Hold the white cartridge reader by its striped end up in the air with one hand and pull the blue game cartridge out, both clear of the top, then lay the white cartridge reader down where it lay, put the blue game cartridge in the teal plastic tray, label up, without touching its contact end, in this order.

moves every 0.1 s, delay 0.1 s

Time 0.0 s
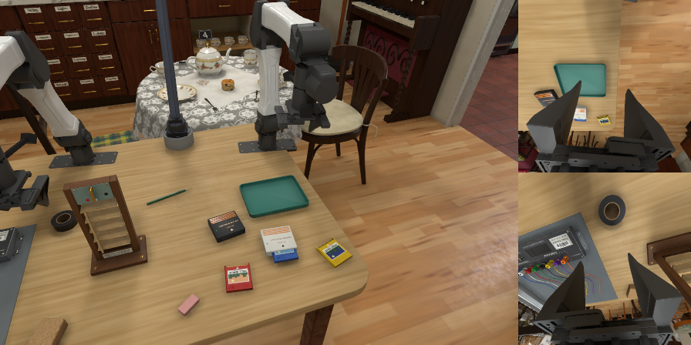C539 R375630378501600499599499514075 L528619442499600499599501516075

hold
L499502492497499499500
L498505479493497498500
L496510463487496496500
L495515447482494494500
L493519433477494492500
L491521423473494491500
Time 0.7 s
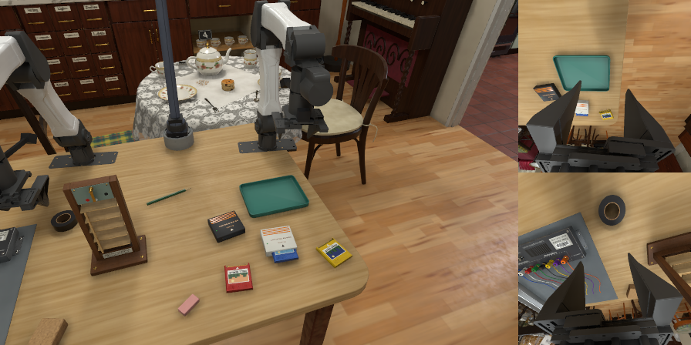C539 R375630378501600499599499514075 L525622434502600491599500516075

L488522416471494491500
L487520413470494491500
L486518414470495492500
L485516418471495492500
L485515425473496493500
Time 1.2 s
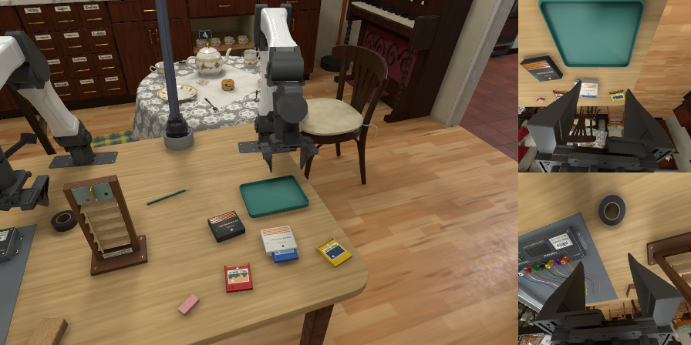C539 R375630378501600499599499514075 L518632408511592463598496518075

L485514432476496494500
L487513441480496495500
L489512451484497496500
L492512461
L494512470
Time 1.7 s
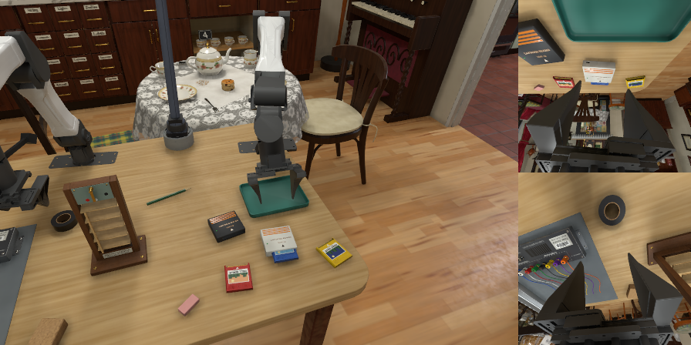C539 R375630378501600499599499514075 L512639390516583447598494520075

L495511477495498499500
L497510483
L498507488
L500503492498499500500
hold
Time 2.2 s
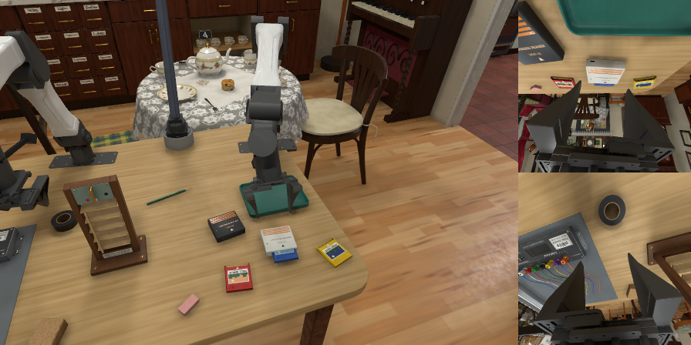C539 R375630378501600499599499514075 L510643385516582445598494520075

hold
hold
L499503492497498501500
L499507488496497503500
L499512485495495504500
L499516485494495505500
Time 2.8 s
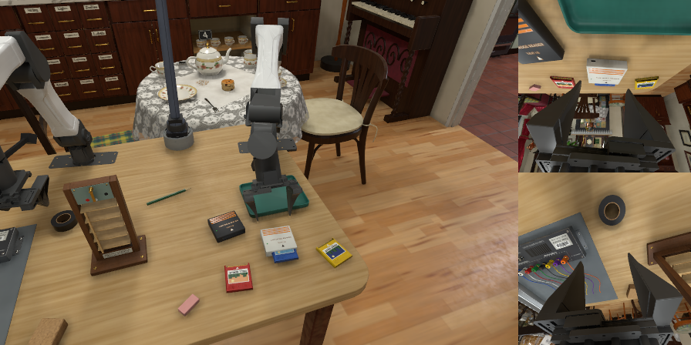C539 R375630378501600499599499514075 L511645383517581444597495522075

L499516487495495505500
L499514488
L499511489496497503500
L499508491497497503500
L499506494
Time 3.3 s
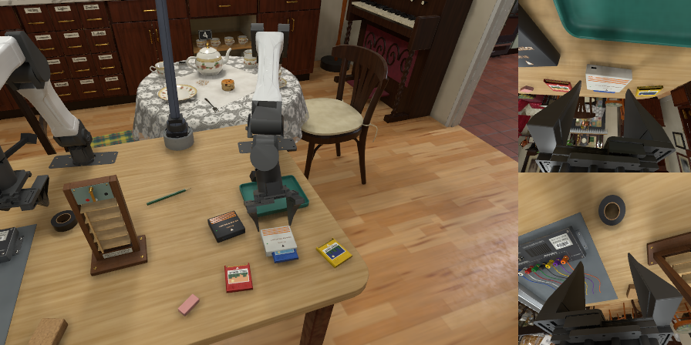C539 R375630378501600499599499514075 L511650381517580443597499526075

L500503496
hold
hold
L499501498499500501500
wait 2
L499501499499501501500
L500501500498502500500
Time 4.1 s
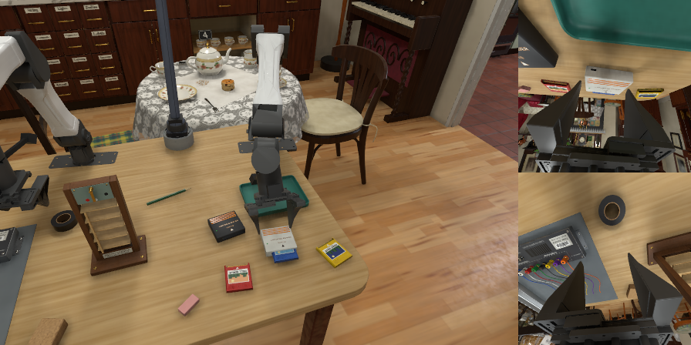C539 R375630378501600499599499514075 L511651380517580442596500527075

L501501500
L502499500
L502497497498503500500
L502497496498504500500
L501498496498505502500
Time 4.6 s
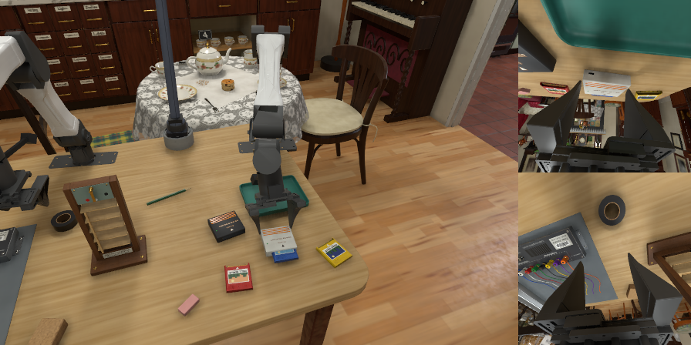C539 R375630378501600499599499514075 L512652381516580442596500527075

L500499496497505503500
L499500496497504505500
L498500497497502506500
L498501497497501507500
L498501499
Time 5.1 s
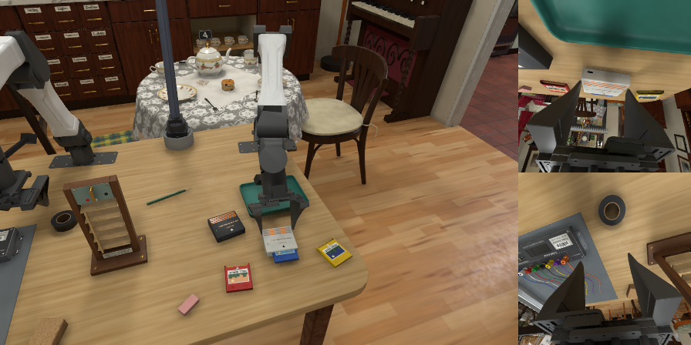C539 R375630378501600499599499514075 L513652381512579440597503524075

hold
L499499499
L499499499
hold
hold
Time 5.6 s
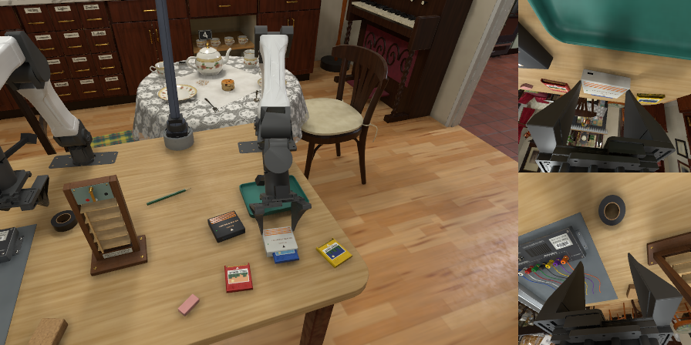C539 R375630378501600499599499514075 L513653381509579440597507524075

R498498498497496498500 L499498499499500501490
R496495496494491497500 L499498499499500501490
R492490495490485495500 L499499500500500501490
R488485493487481493500 L499499502
R486482495485478492500 L498496505502500501500
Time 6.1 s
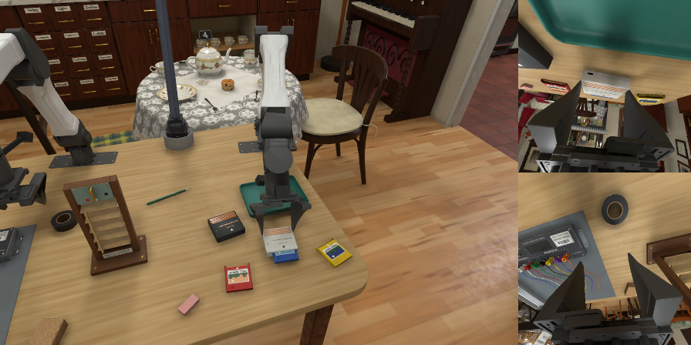C539 R372628378504600494598497522075 L513653381509579440597507524074

R487480496484476491500 L498490508504501501500
R495481500484474490500 L497480510504503500500
R504483502485473489500 L495471510504507500500
R515485504486472489500 L490468516502513499500
R524486505487472488500 L485470522502520499500
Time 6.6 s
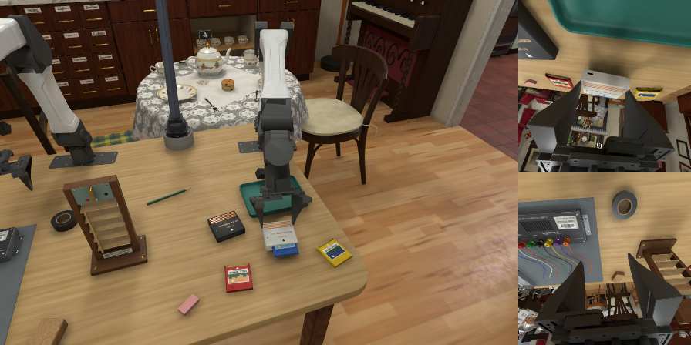C539 R369622380515597482590494543075 L512647382508580440597507522074

R531487506488472488500 L481477530502526499500
R536487507489473488500 L479484533501529499500
R541488509490473488500 L478491537502531499500
R544488511491473488500 L477494537501531499500
R546490513491473489500 L477495537501531499500
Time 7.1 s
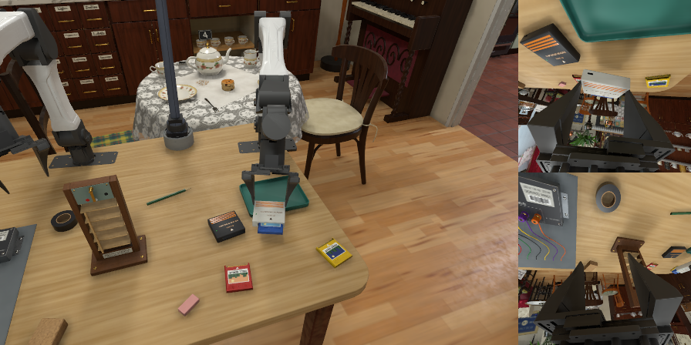C539 R381617384535591478569490572075 L506638393491580440600505492074

R548491514491473489500 L477495538501531499500
R548492514491473489500 L478494539501532499500
R548492513491473488500 L479493539501532499500
R547492512491473488500 L479492539501531499500
R546491512491473488500 L479493540501531500500
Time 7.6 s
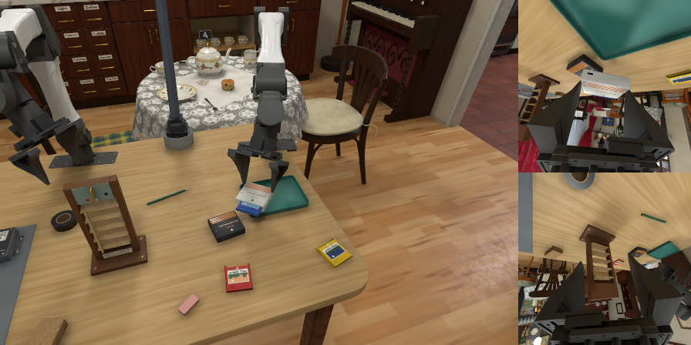C539 R397615390551585485542490590075 L499635405474580446592503460074

R548491512492473488500 L479493540501531500500
R550492512492473488500 L479493540502531500500
R552493513492473488500 L478492539501531500500
R554493514492473489500 L478492538501531499500
R555494514493473489500 L479492537501530499500
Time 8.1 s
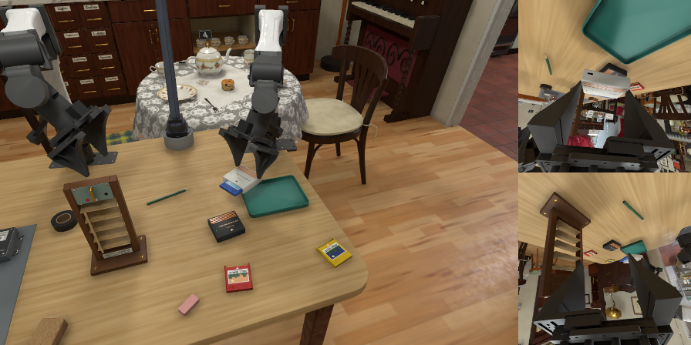C539 R414613397563577498511494599075 L492632417459580457573501432074

R556495514493473489500 L481493536501529499500
R558498517494473490500 L483492532501525500500
R561501521495473490500 L485492528500522500500
R563505523496474492500 L487493522500517501500
R563508524498476493500 L490495516500513501500
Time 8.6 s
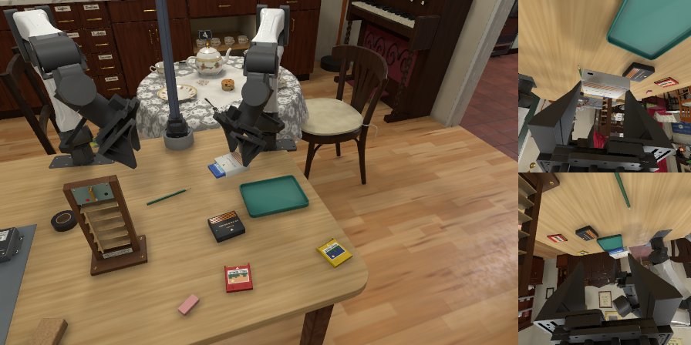C539 R432613403568572514481499598075 L487629427450581469554500416074

R562510522498478495500 L493496511
R559511520499481495500 L495497506
R553511516499484496500
R546511512499488496500
R536513509499493498500 L497498501499502501500
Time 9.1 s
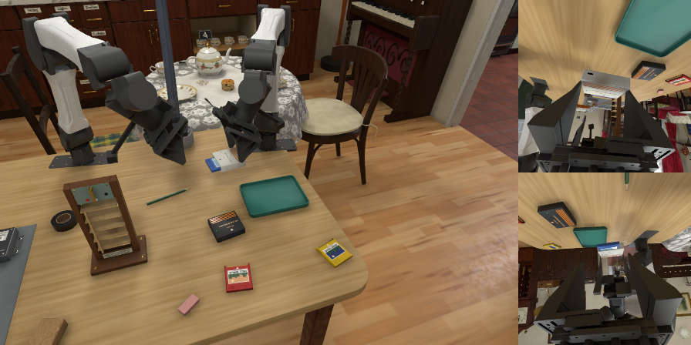C539 R455619412564570532456500590075 L485629430448581473547500412074

R528514506499497499500
R520513505
R515511502500501500500
R509508500
R506506499
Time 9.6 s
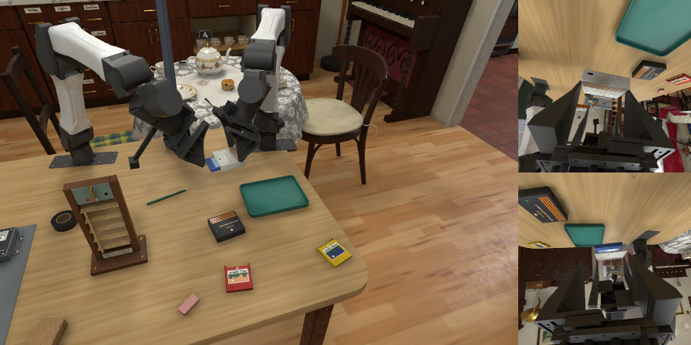C539 R462623416563569534452500588075 L485628430448581473546500411074

R503503499499501501500
hold
hold
hold
R507502499500504498500
R513504500501507497500
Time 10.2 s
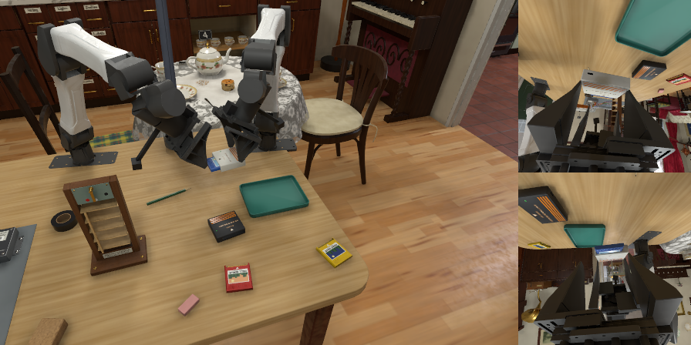C539 R463623416563570534452500588075 L485628430448581473546500411074

R518507504501509496500
R520507506501510496500
R519507508501509496500
R517507507501508497500
R513506505
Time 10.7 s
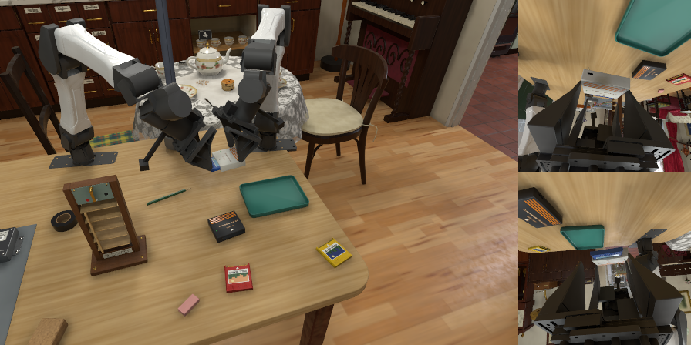C539 R467628420566568532459497591075 L485628430448581473546500411074

R510505503500505498500
hold
R505501499
R503499498499502499500
hold
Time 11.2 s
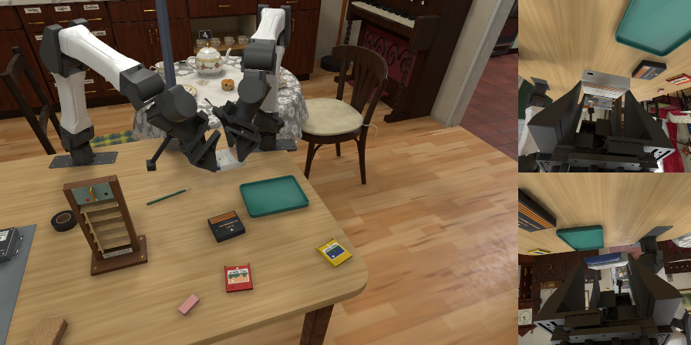C539 R469630422568567531462496592075 L485628430448581473546500411074

R502498498
hold
R502498498499501499460
R502498498499501499460
R502498498499501499460
R502498499499501499490
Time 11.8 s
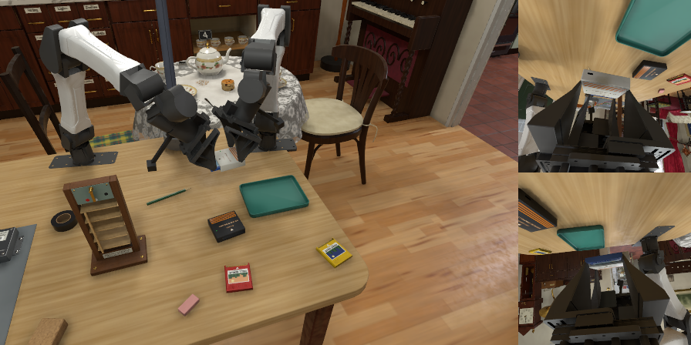C539 R469630422568567530462497593056 L485628430448581473546500411074

R502498499499501499490
R502498499499501499490
L499499500
R501498498499501500500
R499499498499501501500 L501501501500501500500
R493502497499502504500 L506503505502500497500
R486506496499502507500 L512506508503498494500
R481509496499503509500 L517508512505498491500
R476511497499503511500 L520510516506497489500
R472513497499504514500 L524511519508497487500
R467516497500505516500 L527512522510496485500
R463519497500506518500 L531513524511495483500
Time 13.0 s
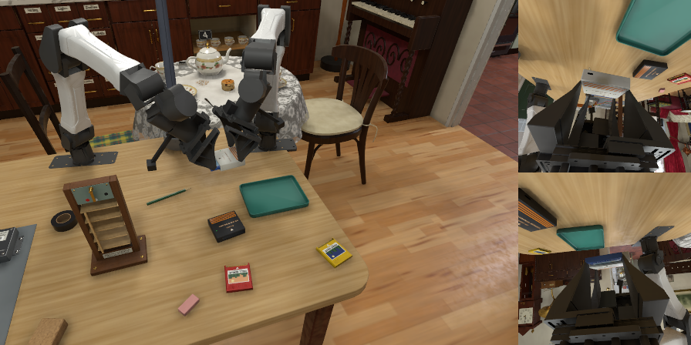C539 R468630421568568529463497593056 L486629431449581473547500412074

R458520497499506520500 L535514526512494481500
R455521497499507522500 L538515529513494480500
R460517499499505519500 L532511526511496483500
R469511498499504515500 L525507521509497487500
R475508498499503511500 L521505517507498490500
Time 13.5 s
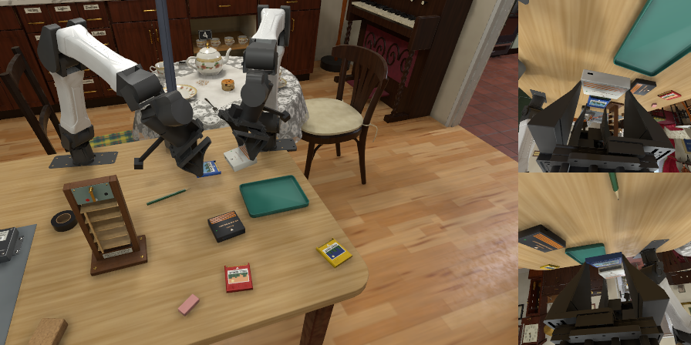C539 R458636420557578525469491595056 L495632437463591479552501414074

R483506498
R490504499 L510502507
L505501504
hold
L502501502500501499500
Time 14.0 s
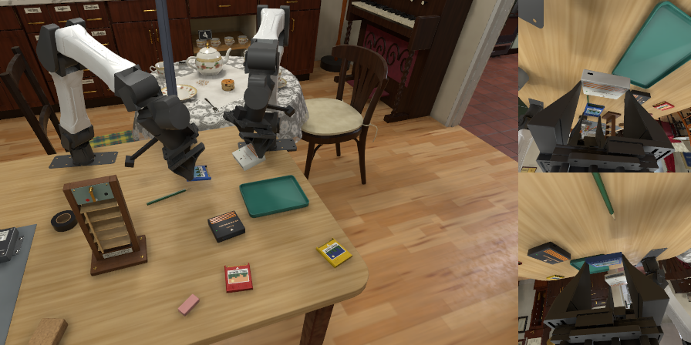C539 R454637420551582524472489595056 L499633440469594483553502415074

R498500499
hold
hold
L501500491498496500500
L501500480496491501500
L503501469494484502500
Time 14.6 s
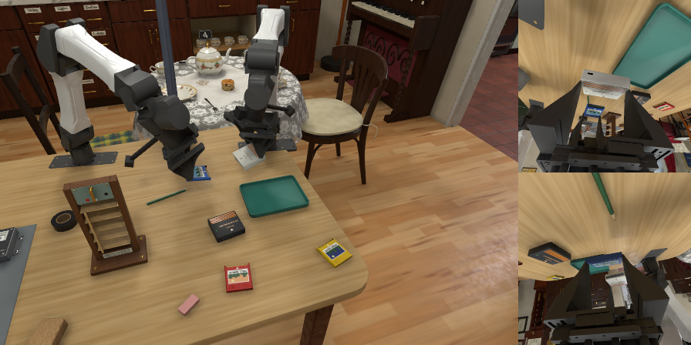C539 R454637420551582524472489595056 L499633440470594483554503416074

L505501459492478503500
L507502454491474503500
L509502450490472503500
L510502449490470504500
L510502447490469504500
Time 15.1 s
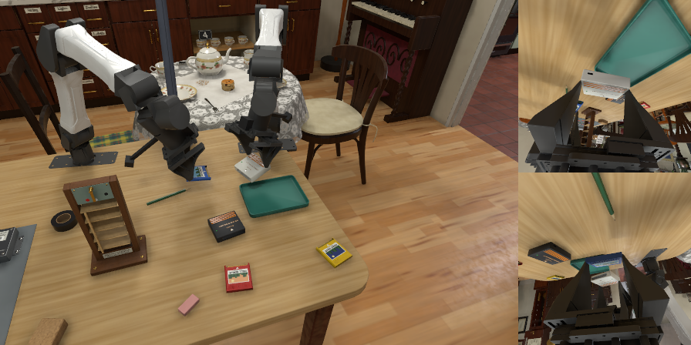C539 R454637420551582524472489595056 L501635427473592470575500433074

L510502447490469504500
L510502446490469504500
L510501446490469504500
L510501445490468504500
L512502446490468504500
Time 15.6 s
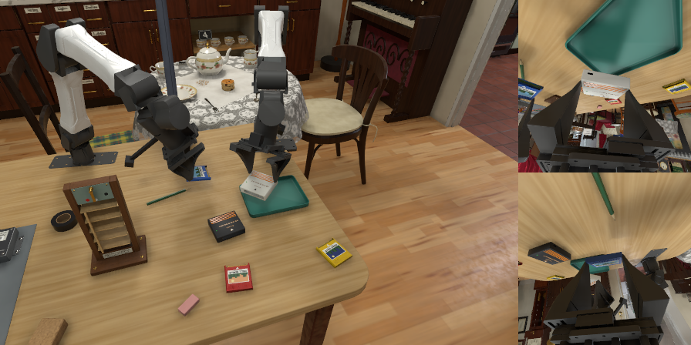C539 R454637420551582524472489595056 L504638413481589458591500459074

L513502448490468504500
L514502450490469504500
L513502452490469503500
L512501454490471503500
L511501457491472503500
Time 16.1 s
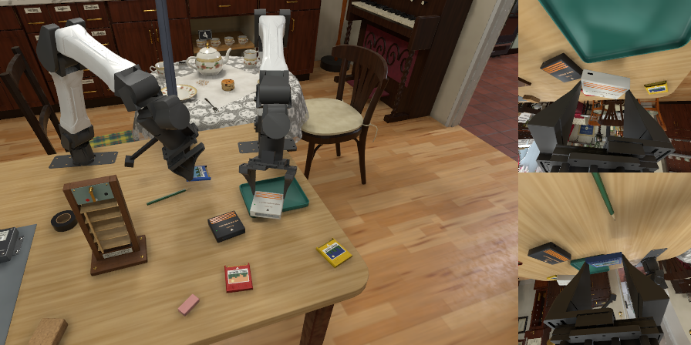C539 R454637420551582524472489595056 L508641396495585447600502494074

L510500460491474503500
L508500462492476503500
L508502464492479503500
L508504466492481502500
L507511471493485502500
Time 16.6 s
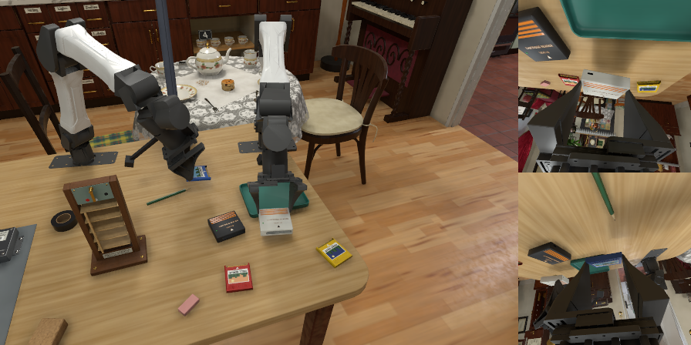C539 R454637420551582524472489595056 L511643385506581442598506519074

L505516477494489501500
L503519484
L502520490497496500500
L501517494
L500514495498498500500
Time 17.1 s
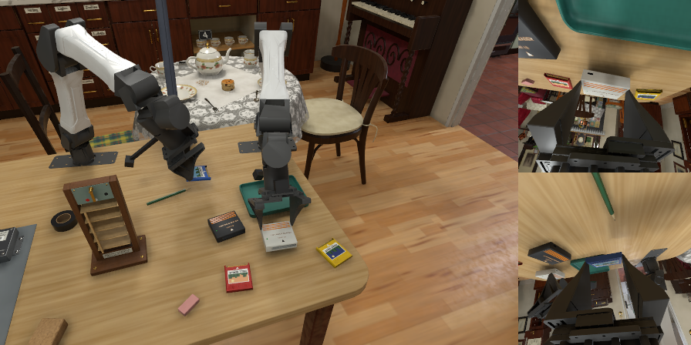C539 R454637420551582524472489595056 L512651381510581442596507526074

L500508496
hold
hold
hold
L501498495498499499510
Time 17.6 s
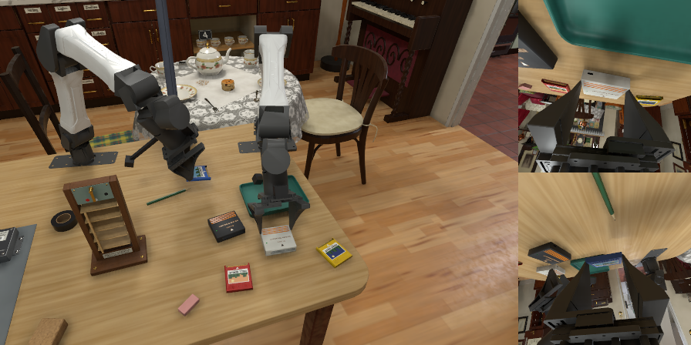C539 R454637420551582524472489595056 L512653381510581442596507527074

L502497496
L502493496
L502490496499500499500
L502490497500505495500
L501493500501508493500
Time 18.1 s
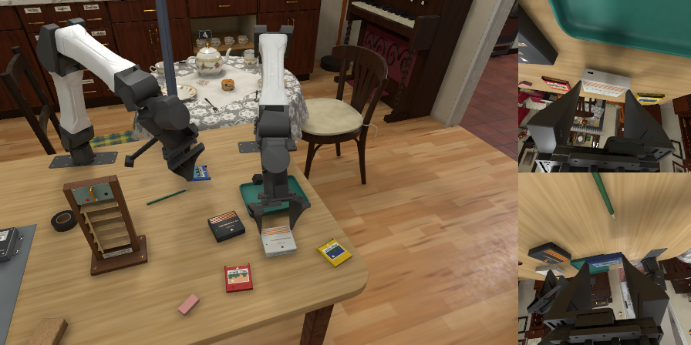C539 R454637420551582524472489595056 L512651380510580441596508527075

L502497502500499500500
L502499503499487508500
L502499502499487508500
L500499502500493505500
L499499501500500500500
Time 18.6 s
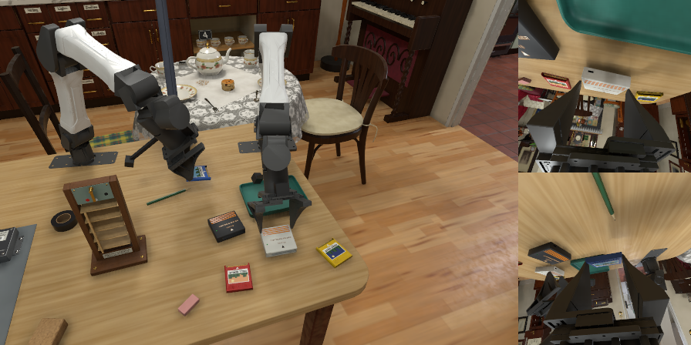C539 R454637420551582524472489595056 L512650380511580441594510531075

L500500501501504497500
hold
hold
hold
hold
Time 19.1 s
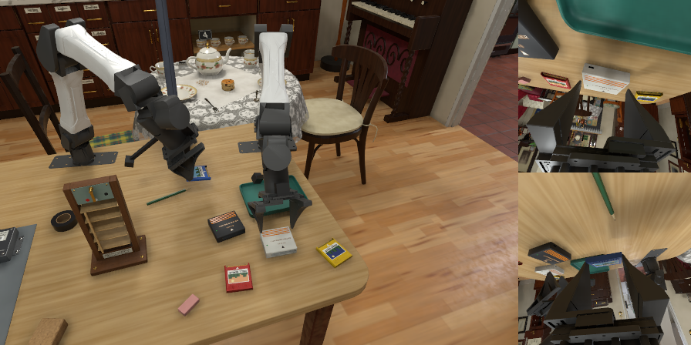C539 R454637420551582524472489595056 L512650380511580441595509529075

R511501496499503499500 L500493505502501499500
R525501493498507497500 L501487508504501499500
R543502490497511495500 L506478507505501499500
R558501489496514493500 L515473504506501499500
R569501489496516492500 L529472498506500498500
R575500489495518491500 L543474493506498498500
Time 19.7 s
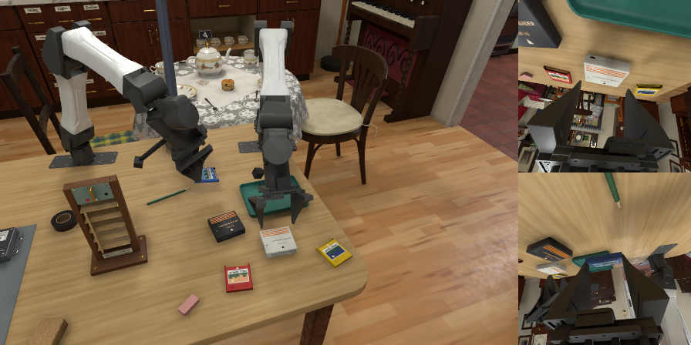C539 R464638419555581520478491597056 L514643379512580441595508529075

R577502489495518492500 L552478490506496498500
R576503489496518492500 L556481489506496498500
R571503490496516493500 L553483488505496499500
R562504491497515493500 L548485489504496499500
R553505492497512494500 L538487490503497500500
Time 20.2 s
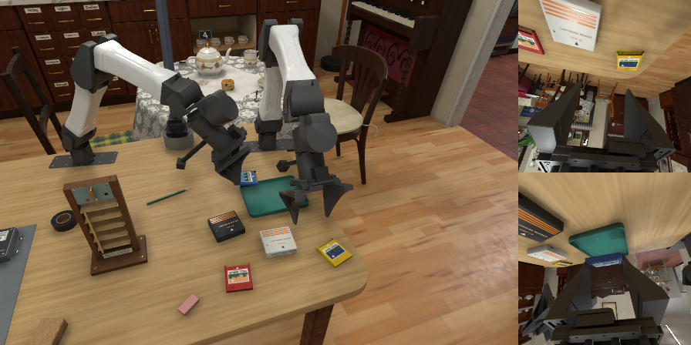C539 R491639417564576507493497600056 L535633372519580443593504537075

R544507492497511495500 L529489492503498500500
R535511493498508495500 L518494496
R526514495498506496500
R515514496 L501502504503501501500
R509510497
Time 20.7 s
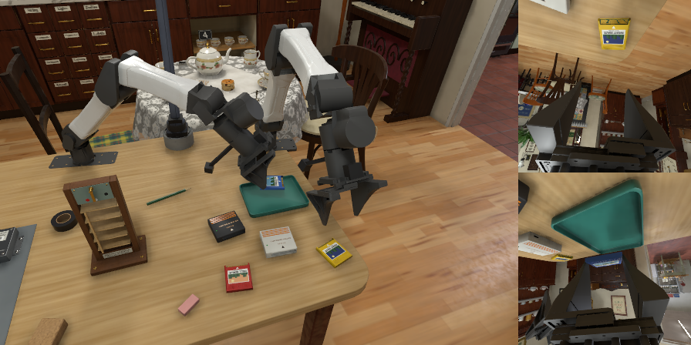C539 R505643416568573499502500600056 L545628368522580444591503541075

R506505498499501498500
R504503499 L498502502
hold
hold
hold
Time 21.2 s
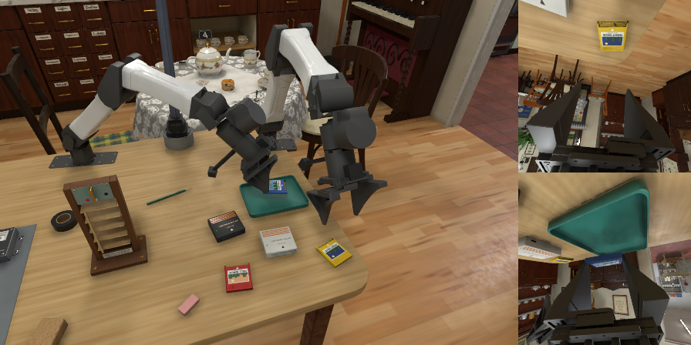C539 R506645416569572498502500600056 L545628368522580445591503541075

R502501499
R502502500500501499500
R503503503503502498500
R504505507505503497500
R503509510507504497500
R502512511508505497500
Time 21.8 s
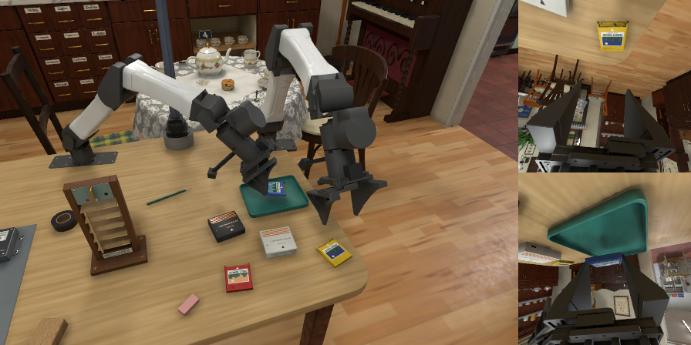C539 R506648417568573499504497600056 L545628368522580445591503541075

R502512510
R503511507505503496500
R504511504503502497500
R505510502
R505509501501500497500
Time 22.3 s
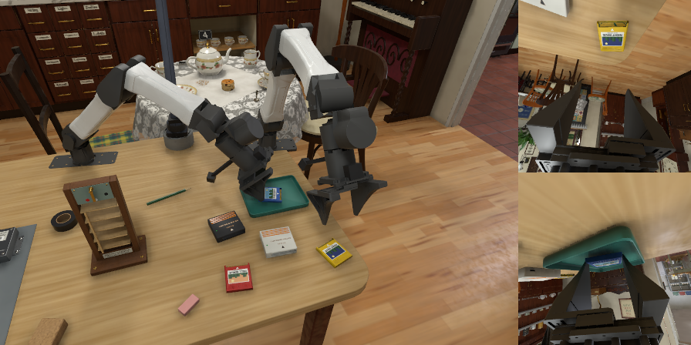C539 R504655419568574501508492599056 L545628368522580445591503541075

R503509502501500498500
hold
R500506503
hold
hold
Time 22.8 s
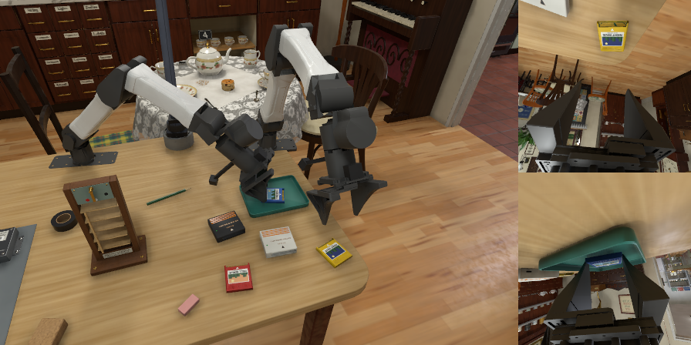C539 R506656419570571500508492599056 L545628368522580445591503541075

R496504503502500502519
R496501503
R494497503502500503500
R494492503
R492483502
R491474502501499502500
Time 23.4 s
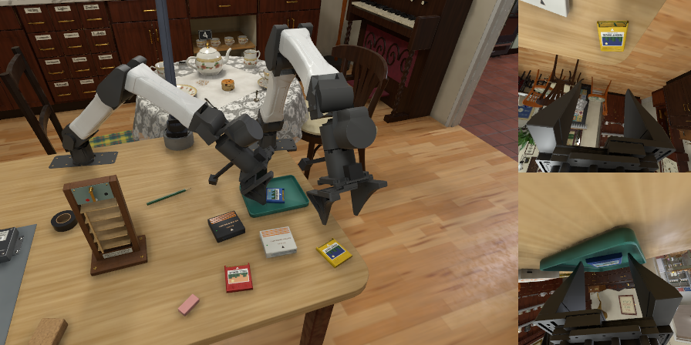C539 R505655419569572500508492599075 L545628368522580445591503541075

R483464502
R475459502500498501500
R468460502
R465465502
R469473502500499502500
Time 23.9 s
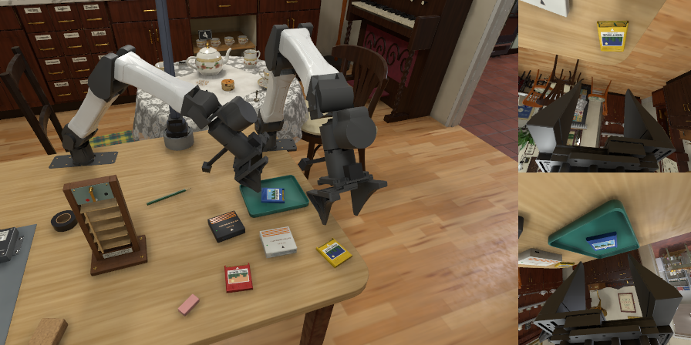C539 R499641419570572500508492599075 L545628368522580445591503541075

R474480502
R482488502501499501500
hold
hold
hold
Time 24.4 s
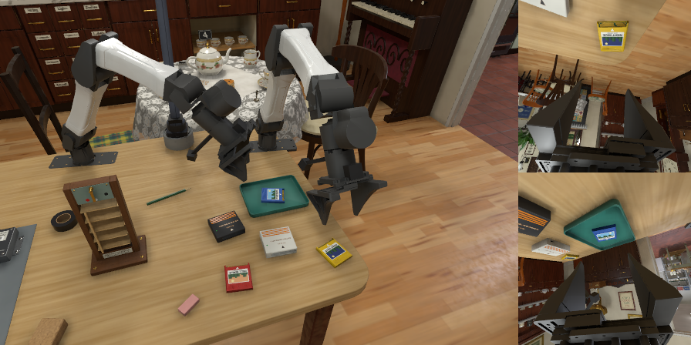C539 R492635418569572500508492599075 L545628368522580445591503541075

hold
hold
hold
hold
hold
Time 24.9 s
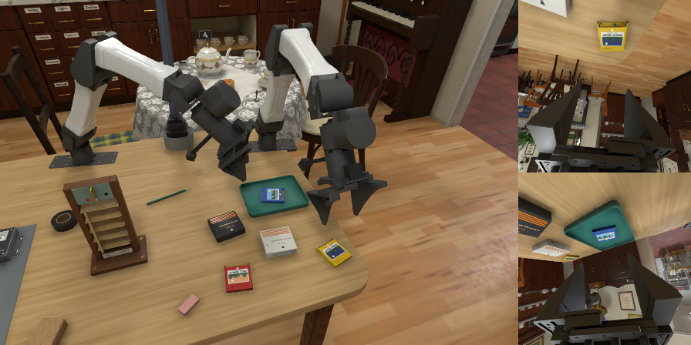C539 R492635418569572500508492599075 L545628368522580445591503541075

hold
hold
hold
hold
hold
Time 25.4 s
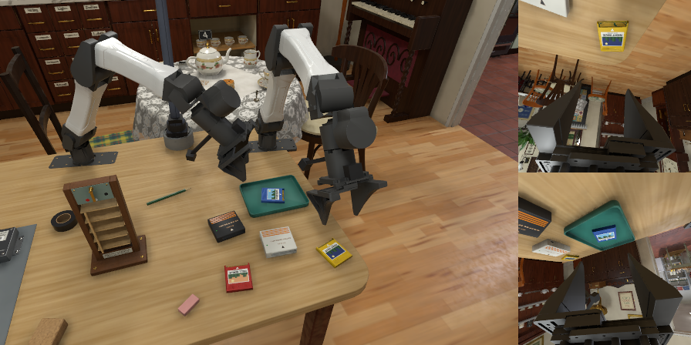C539 R492635418569572500508492599075 L545628368522580445591503541075

done
